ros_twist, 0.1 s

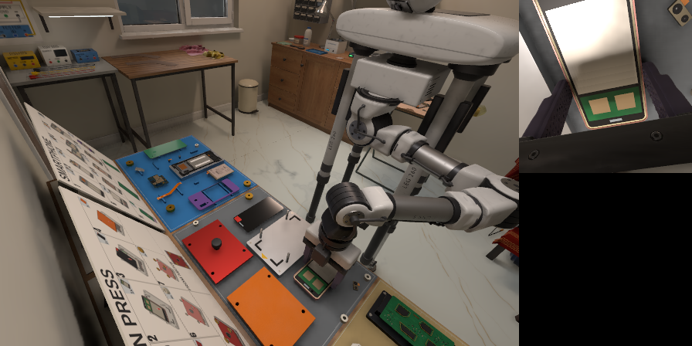R 622 149 22, 0 0 -100, 0 100 0, 73. Base. Camera 975 260 556, -57 -55 -61, -73 68 7

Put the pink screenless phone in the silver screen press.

twist: {linear: {x: 0.000, y: 0.000, z: 0.094}, angular: {x: 0.00, y: 0.00, z: 0.00}}
gripper: {position: 0.066}
cmd_vel: {linear: {x: 0.000, y: 0.000}, angular: {z: 0.00}}
